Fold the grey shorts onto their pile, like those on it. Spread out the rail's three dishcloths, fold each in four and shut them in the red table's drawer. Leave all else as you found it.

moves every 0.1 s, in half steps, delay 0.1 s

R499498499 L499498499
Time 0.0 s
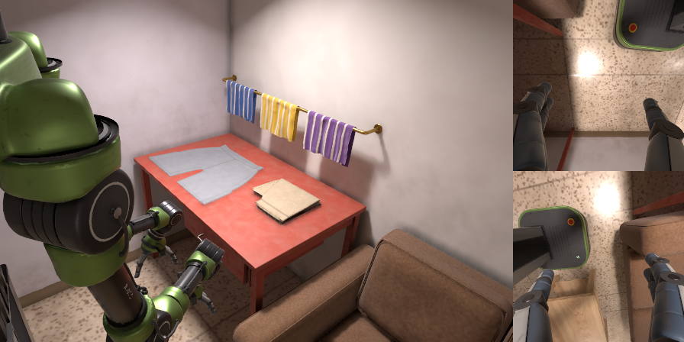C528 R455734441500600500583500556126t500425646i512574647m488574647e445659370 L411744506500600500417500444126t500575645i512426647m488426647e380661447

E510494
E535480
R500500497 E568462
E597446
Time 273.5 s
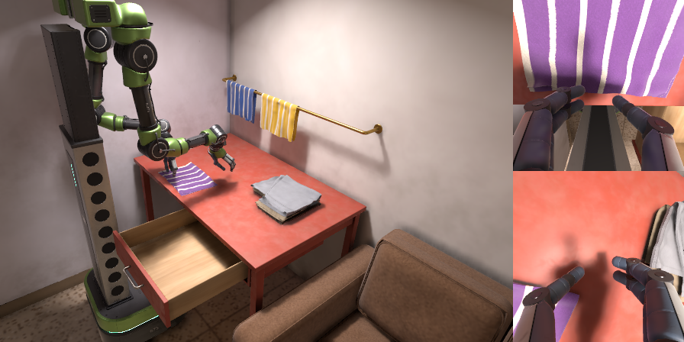C528 R467719666544589516581469451040t500471646i512528646m488528647e397654587 L396724660500600500556501417040t500529646i512472647m488472646e301651668

R418514549500532533500
R416512545500532533500
R415510543500532533500
R413510539497532534500
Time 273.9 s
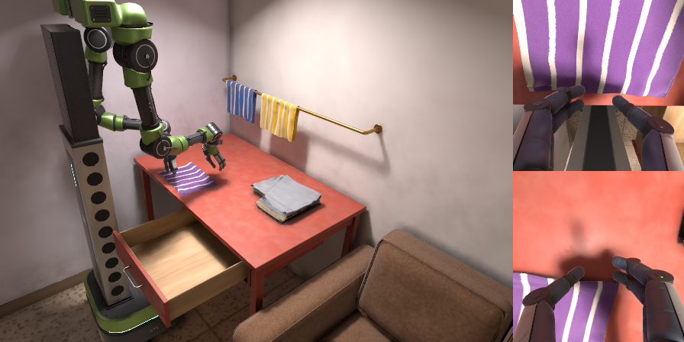C528 R451722676526596508573486434040t500471646i512528646m488528647e399654591 L396724660500600500556501417040t500529646i512472647m488472646e301651668

R414508537495530533500
R416506534495528533500
R429504528497522527500
R449502519497516519500
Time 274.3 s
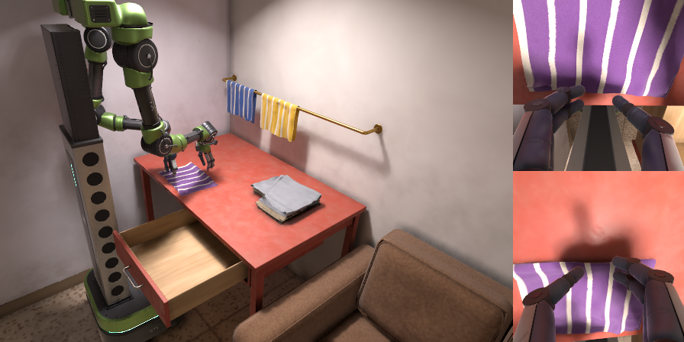C528 R437723681509600502563496422040t500471646i512528646m488528647e399654593 L396724660500600500556501417040t500529646i512472647m488472646e301651668

R470502509498510511500
hold
hold
hold
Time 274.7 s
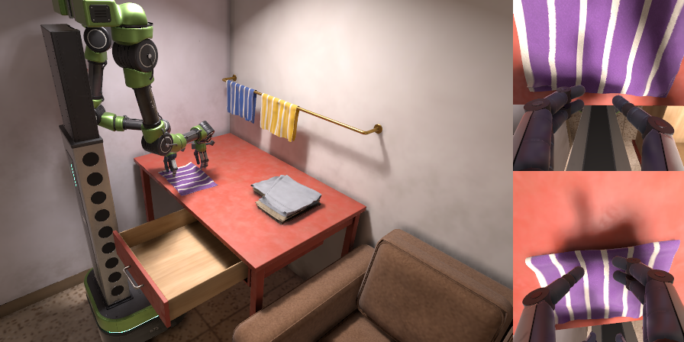C528 R430724684501600500557499418040t500471646i512528646m488528647e399653595 L396724660500600500556500417040t500529646i512472647m488472646e301651668

hold
hold
R499498497
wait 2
R499500497 L498502499
R499504497 L498504499
R498510496 L498510499500498500500
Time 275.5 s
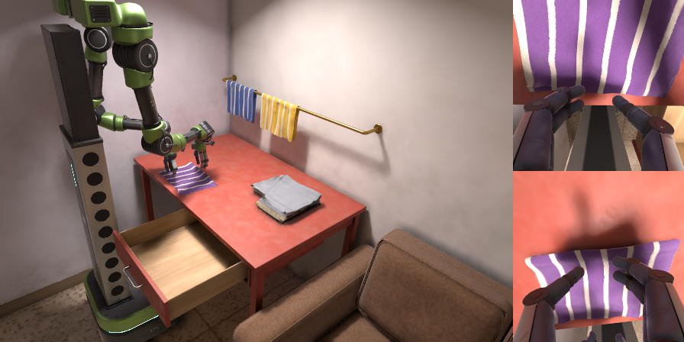C528 R430724684501600500557500418040t500471646i512528646m488528647e399653595 L396724660500600500556500417040t500529646i512472647m488472646e301651668

R498516496 L500516500
R496522495 L500522500
R496526495 L500526500
R496528495500502500500 L501528498
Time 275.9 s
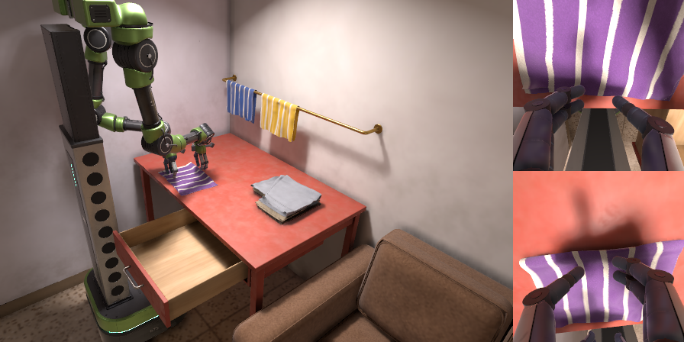C528 R430727683501600500557500418040t500471646i512528646m488528647e399653595 L396727660500600500557500418040t500529646i512472647m488472646e302651668

R498530496 L501530498
R498530496 L501530498
R499530497 L498530499
R499526497 L498526499
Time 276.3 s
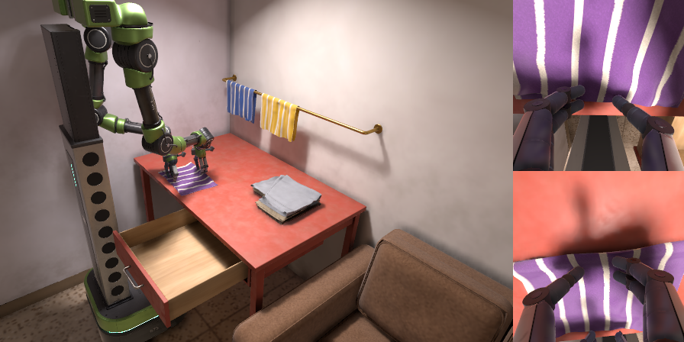C528 R430733683500600500556500417040t500471646i512528646m488528647e399653595 L396733660499600500557501418040t500529646i512472647m488472646e304652669

R500520500 L498520499
R498514499 L498516499
R498510499 L500510500
L498506499
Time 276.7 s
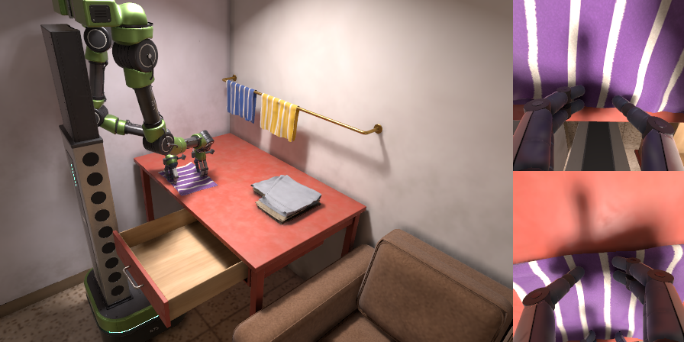C528 R430736683501600500556500417040t500471645i512528646m488528646e400653597 L396736660500600500557500418039t500529645i512472647m488472646e305652669

hold
Lt500501500
L498506499500500500500t500501500
Rt500505499i500497500m500497500 Lt500496499i500504499m500503500
Rt500510498i500493499m500493499 Lt500491498i500507498m500506499
Rt500513496i500490498m500490498 Lt500487497i500510498m500510498
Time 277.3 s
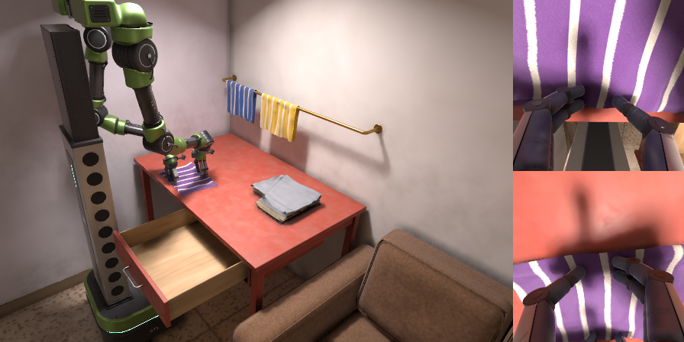C528 R430736683501600500556500417037t500473645i512527646m488528646e400653597 L396736660500600500557500418037t500527645i512473646m488473646e305652669

Rt500510497
Rt500505499i500494499m500494499 Lt500491498i500508499m500508499
Rt500500501i500498500m500498500 Lt500497500i500504500m500504500
Rt500498502i500500501m500499501 Lt500500501m500501501
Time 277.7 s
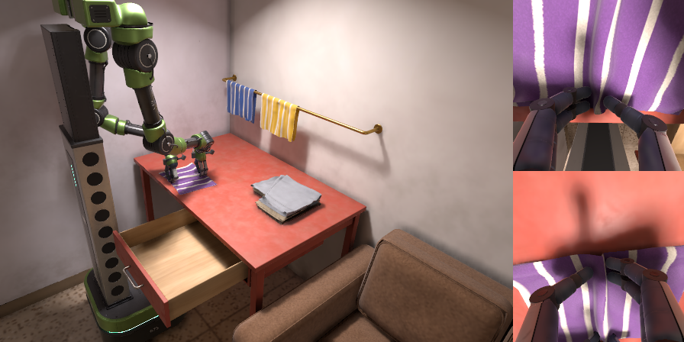C528 R430737683501600500556499417017t500484642i512518644m488519644e400653597 L396737660500600500557500418015t500515642i512483644m488482644e305652669

Rm500501501 L498500499t500502502i500500501
Rt500500501i500499501m500499501
Lt500504502i500498502m500498502
Rt500504499i500496499m500496499 L498502499t500503502m500497502
Rt500506498i500495499m500494499 Lt500499500i500501500m500500501
Rt500510497i500491498m500491498 Lt500494499i500504499m500504500
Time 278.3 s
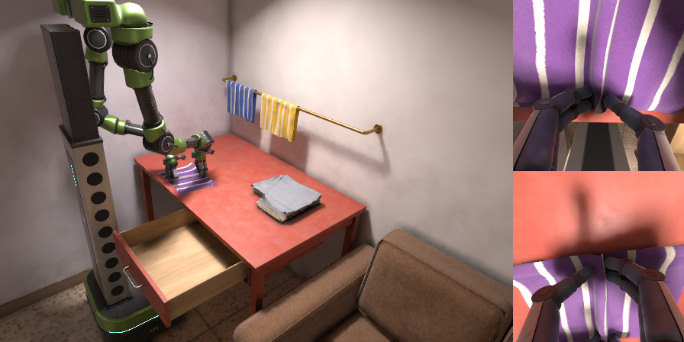C528 R430737683501600500556499417013t500486643i512515645m488516645e400653597 L396736660500600500557500418016t500516644i512483646m488483645e305652669

Rt500509497 Lt500493498i500506499m500505499
Rt500511495i500491497m500491497 Lt500489496i500509497m500509497
Rt500508497i500492498 Lt500490496i500509497m500509497
Rt500509497i500491497m500493498 Lt500490496i500509497m500509497
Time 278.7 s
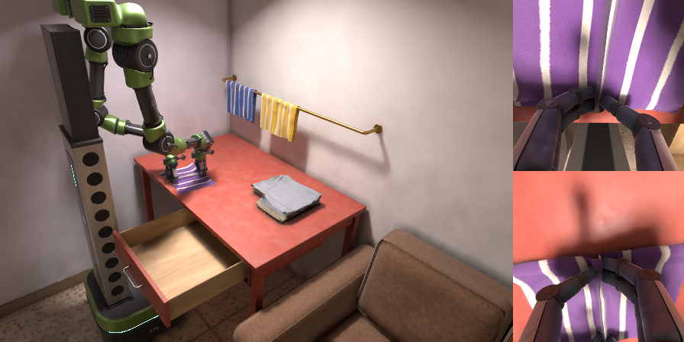C528 R430737683501600500556499417003t500491641i512512645m488510643e400653597 L396737660500600500557500418004t500509642i512488644m488488644e305652669

Rt500508497 Lt500492497m500507498
Rt500513494i500486495m500491497 Lt500486493i500513495m500512496
Rt500515493i500485494m500489496 Lt500485492i500514494m500513495
Ri500485494 Lt500484492m500514495
R498502499t500514493i500484494m500489496
Rt500514493 L497504498
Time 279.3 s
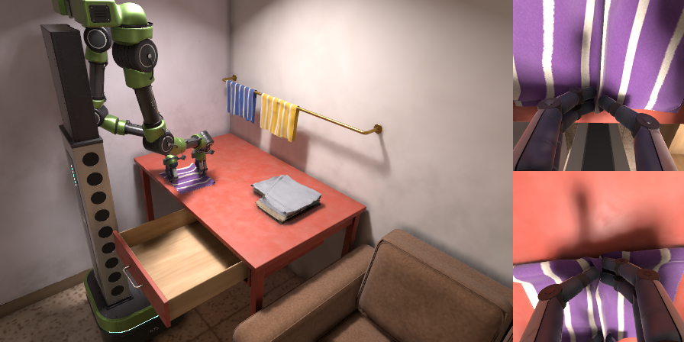C528 R430737683501600500556500417000t500494641i512512645m488508643e400653597 L396736660500600500557500418002t500508642i512489644m488489644e305652669

Li500514494
Rt500514493m500487495
Ri500487494
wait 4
R500500500 L498500499
R500496500 L498496499
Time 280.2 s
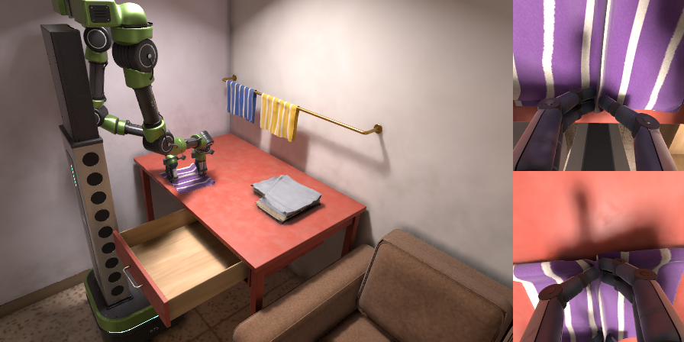C528 R430737683500600500556500417000t500494641i512508645m488509644e400653597 L396737660500600500557500418002t500508642i512489644m488489645e305652669

R500488500 L498490499
R500482500t500515493i500487494 L497484498
R498474499 L497476498
R499468497m500486494 L497470498
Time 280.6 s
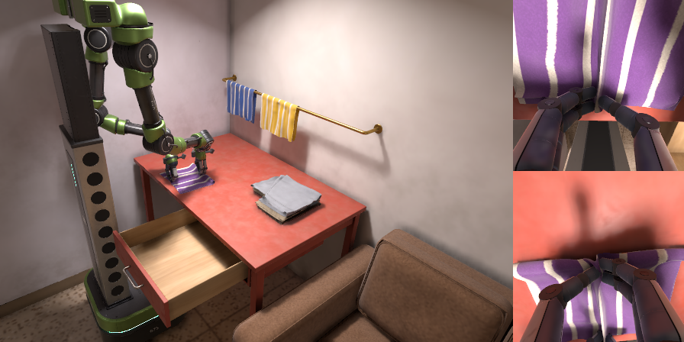C528 R430735683500600500556500417000t500494642i512508645m488509645e400653596 L396735660500600500557500418002t500508642i512489644m488489645e304652669

R498462499t500515492i500486494 L498462499
R500458500 L499458497
R500456500m500485494 L499456497
R500454500 L499456497
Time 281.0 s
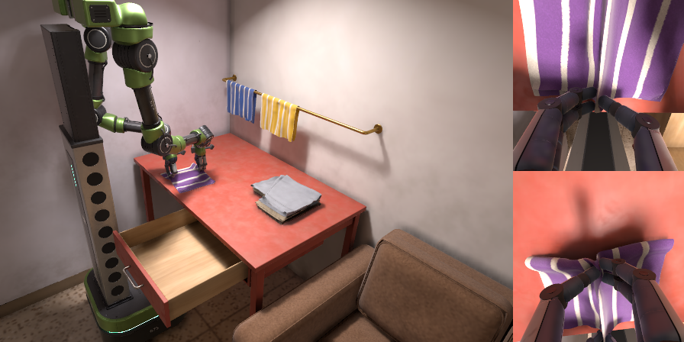C528 R430727683501600500556500417000t500495642i512508645m488509645e399654594 L396727660500600500557500418002t500508642i512489644m488489645e302652668

R499454497 L498454499
R499454497i500485493m500485493 L498454499
R499454497t500516492 L498454499
R500454500 L498454499
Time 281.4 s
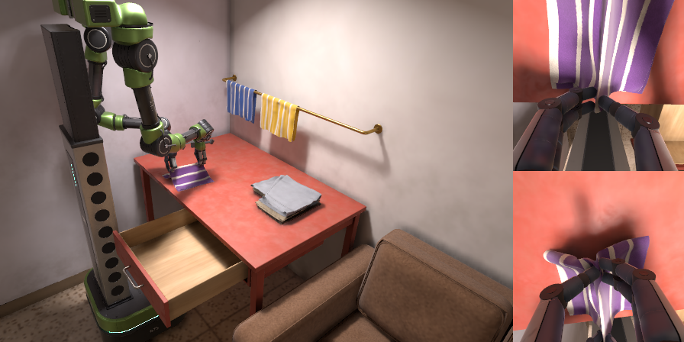C528 R430720682500600500556500417000t500494642i512508645m488509645e398654593 L396720660500600500557500418002t500508642i512489644m488489645e301651668

R500454500 L498454499t500484492
R500454500 L498454499
R498454499 L499454497m500514494
R498454499 L499454497i500515494
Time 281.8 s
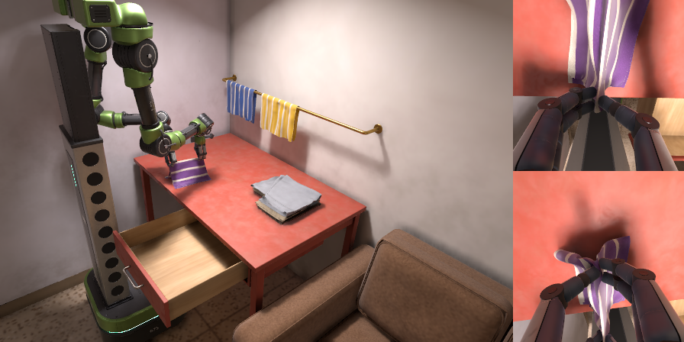C528 R430711683501600500556500417000t500495642i512508645m488509645e398654592 L396711660500600500557500418002t500508642i512489645m488489645e300651668

R498454499t500516491 L498454496
R498454499 L497456498
R498458499 L498458499
R498464499 L498464499
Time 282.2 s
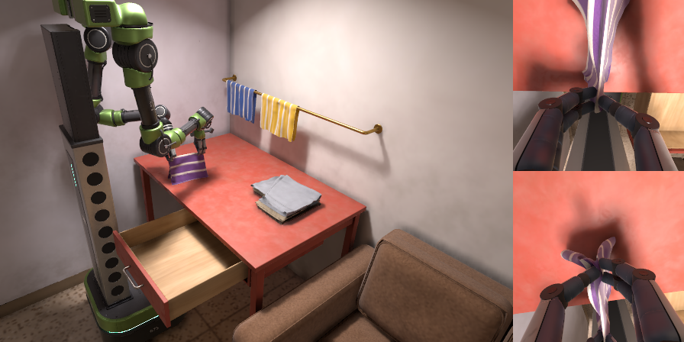C528 R430703683500600500556500417000t500495642i512508645m488509645e398654592 L396703660500600500557500418002t500508642i512490645m488489645e300651668

R500470500 L499470497
R500474500 L499476497
R501480498 L499480497
R499486497 L498486499
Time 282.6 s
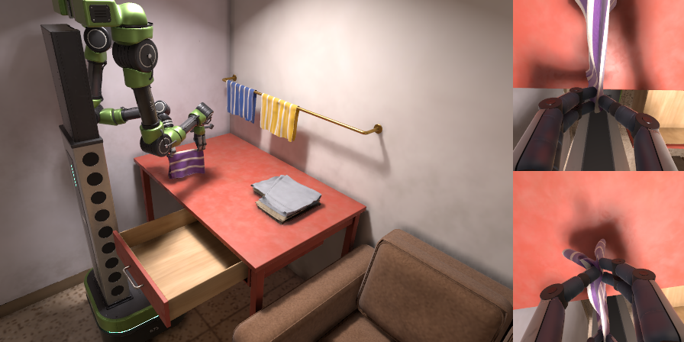C528 R430699683500600500556500417000t500495642i512508645m488509645e398654593 L396699660500600500557500418002t500508642i512490645m488489645e300651668

L498492499
R498496499 L498496499
hold
hold
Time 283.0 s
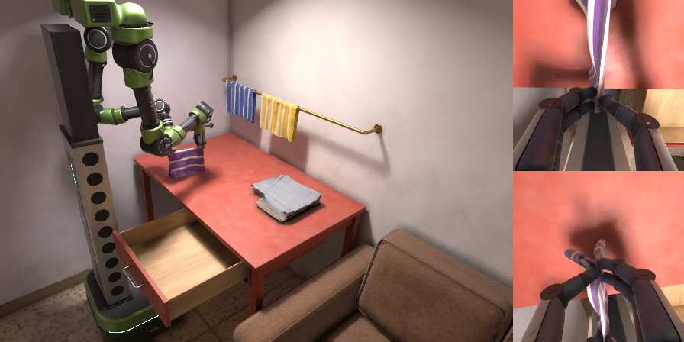C528 R430698683500600500556500417000t500495642i512508645m488509645e398654593 L396697660500600500557500418002t500508642i512490645m488489645e301651668

hold
hold
hold
hold
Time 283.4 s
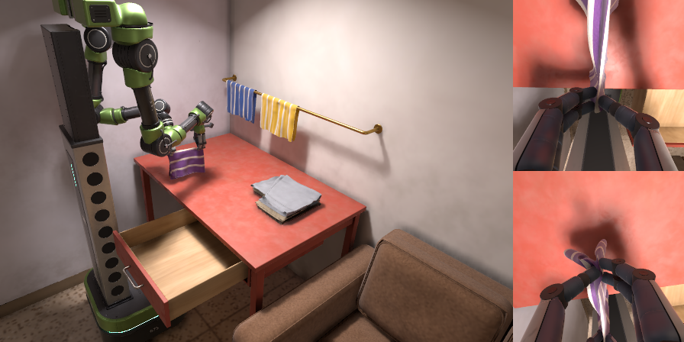C528 R430698683500600500556500417000t500495642i512508645m488509645e398654593 L396698660500600500557500418002t500508642i512490645m488489645e301651668

hold
B501500496
B502499488
B504498480
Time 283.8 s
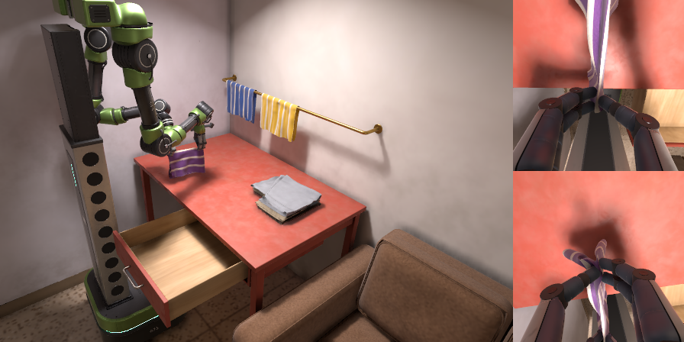C528 R430698682501600500555500417000t500495642i512508645m488509645e398654593 L397697660500600500556500417002t500508642i512490645m488489645e301651668

B506497472
B507496464
B508495457
B510494451
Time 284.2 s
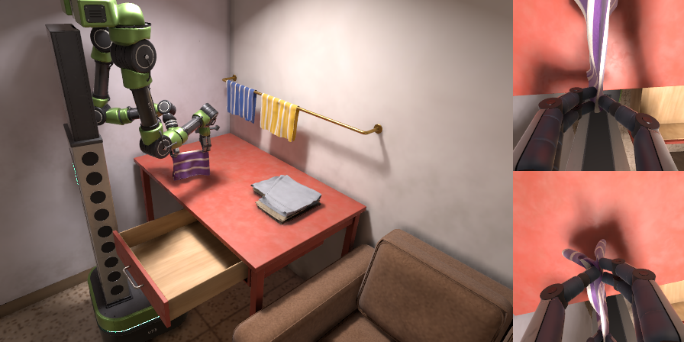C528 R441698673500600500546499411000t500495642i512508645m488509645e399654587 L405698654500600500547500412002t500508642i512490645m488489645e311651673

B511494444
B512493438
B513492433
B514491428
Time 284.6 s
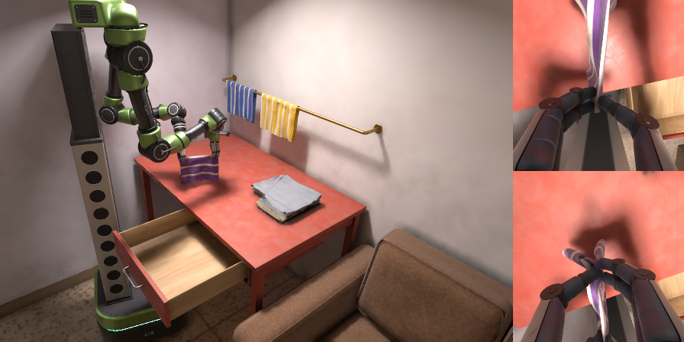C528 R454698657500600500532499405000t500495642i512508645m488509645e399654581 L415698645500600500533500406002t500508642i512489645m488489645e323651677

B515491424
B515491420
B515491418
Lt500484492 B516490416
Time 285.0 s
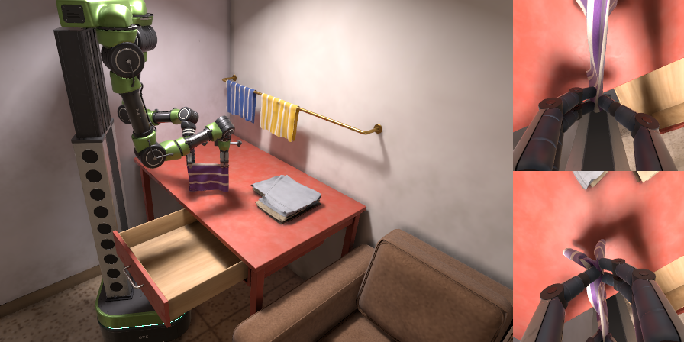C528 R468698631500600500509500400000t500495642i512508645m488509645e398654569 L428698627500600500511500401001t500508642i512489645m488489645e345651680

B517490416
B516490415
B516490416
Rm500485493 B516490417
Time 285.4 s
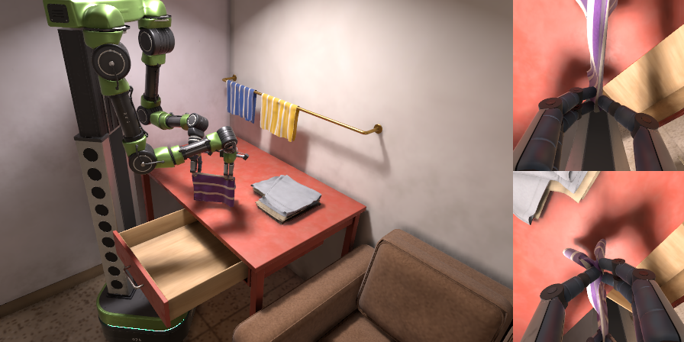C528 R476698599500600500484500401000t500495642i512508645m488509645e393654557 L437698606500600500485500401001t500507642i512489645m488489645e369651678

Lm500515494 B515491419
B515491422
B514492426
B514492430
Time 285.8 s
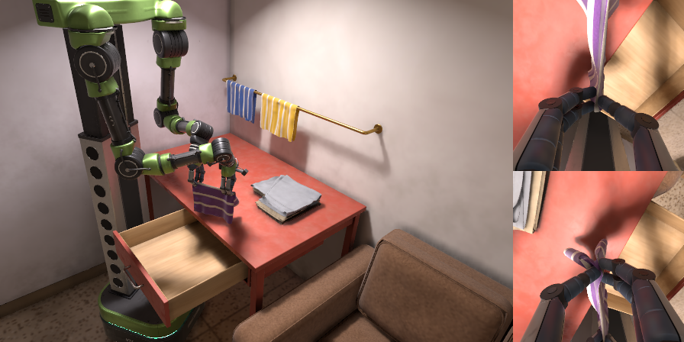C528 R476698565500600500459500409000t500495642i512508645m488509645e384654545 L440698582500600500460500408001t500507642i512489645m488489645e397651667

Li500516493 B512492435
B512493441
B510494447
B509495453
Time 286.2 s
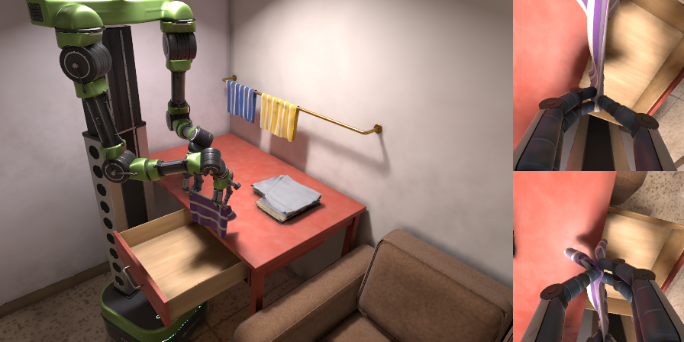C528 R472698544500600500445500417000t500495642i512508645m488509645e378654540 L439698567500600500446500416001t500507642i512490645m488489645e408651659

B508496460
B506497468
B505497476
B503498483
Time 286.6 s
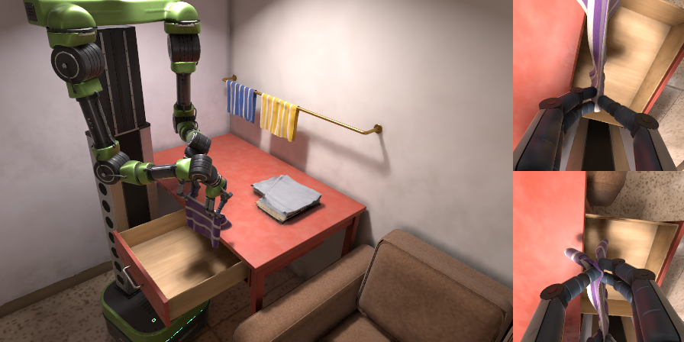C528 R467698531500600500436500423000t500495642i512508645m488509645e373654537 L436698557500600500437500423001t500507642i512490645m488489645e417651652

B502499491
hold
hold
hold
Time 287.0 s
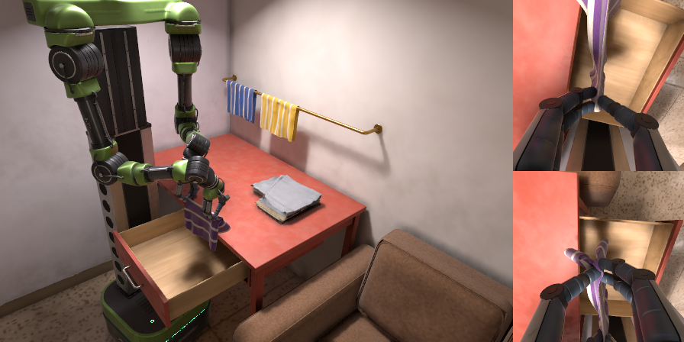C528 R466698528500600500434500425000t500495642i512508645m488509645e371654536 L436698555500600500435500424001t500507642i512490645m488489645e419651649

hold
hold
hold
hold
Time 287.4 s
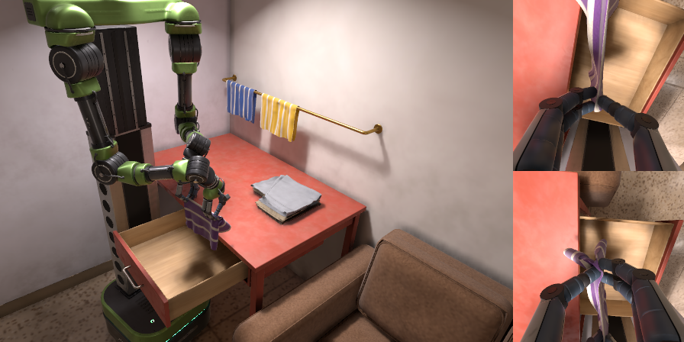C528 R466698528500600500434500425000t500495642i512508645m488509645e371654536 L436698555500600500435500424001t500507642i512490645m488489645e419651649

hold
hold
hold
hold
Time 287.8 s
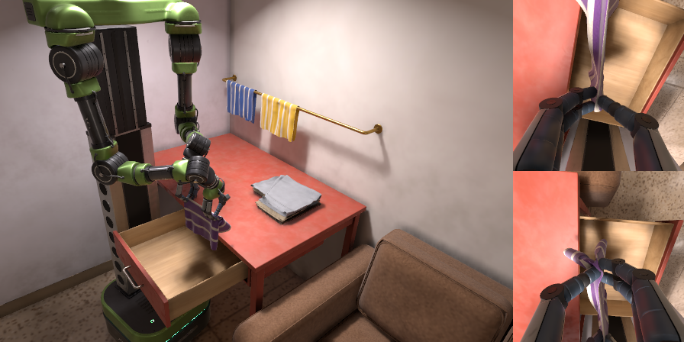C528 R466698528500600499434500425000t500495642i512508645m488509645e371654536 L436698555500600500435500424001t500507642i512490645m488489645e419651649

hold
hold
hold
hold
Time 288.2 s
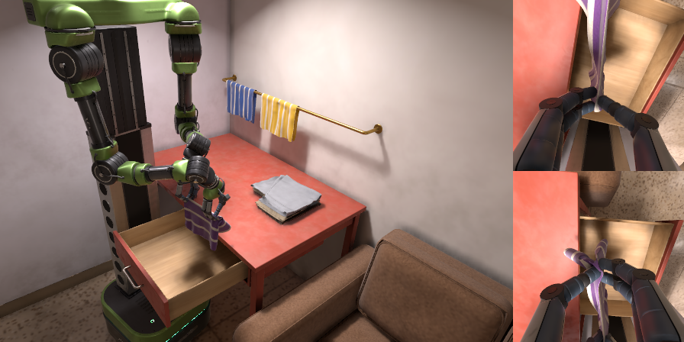C528 R466698528500600500434500425000t500495642i512508645m488509645e371654536 L436698555500600500435500424001t500507642i512490645m488489645e419651649

hold
hold
hold
hold
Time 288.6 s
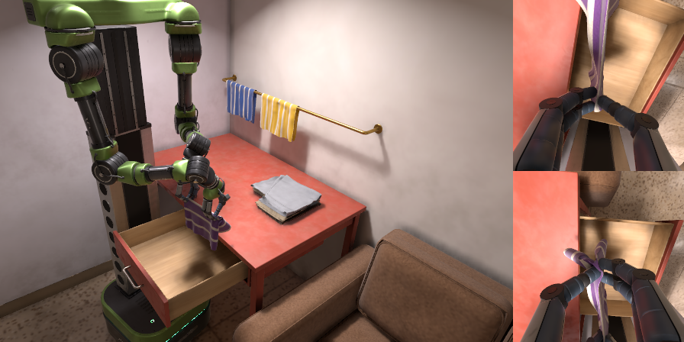C528 R466698528500600500434500425000t500495642i512508645m488509645e371654536 L436698555500600500435500424001t500507642i512490645m488489645e419651649

hold
hold
hold
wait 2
R496500496500502500500 L499500499500502500500
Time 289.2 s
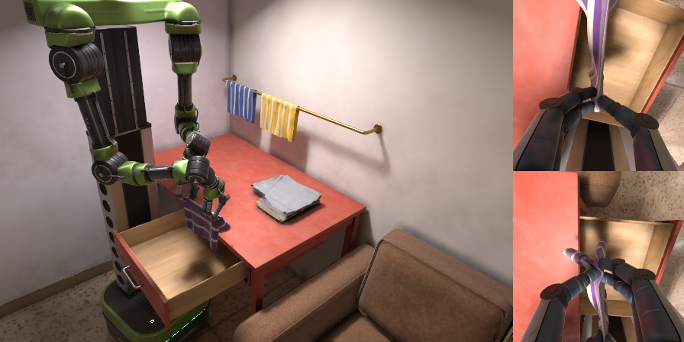C528 R466698528500600500434500425000t500495642i512508645m488509645e371654536 L436698555500600500435500424001t500507642i512490645m488489645e419651649

R493502490500504500500 L497502494500504500500
R489506483500508500500 L496506490500508500500
R487510477500510500500 L494510487500510500500
R483516469500512500500 L494516484500512500500
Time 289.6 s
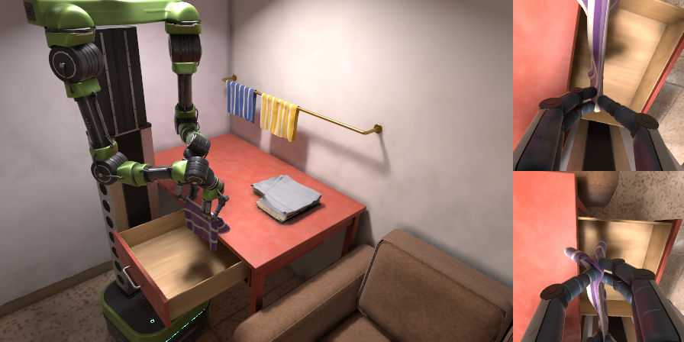C528 R465698527500600500432500426000t500495642i512508645m488509645e371654536 L436698554500600500433500425001t500507642i512490645m488489645e420651648

R480520467500514500500 L494518481500514500500
R483524469500514500500 L497524481500514500500
R487528474499512499500 L499528484500512500500
R494532481499508499500 L502534490500508500500
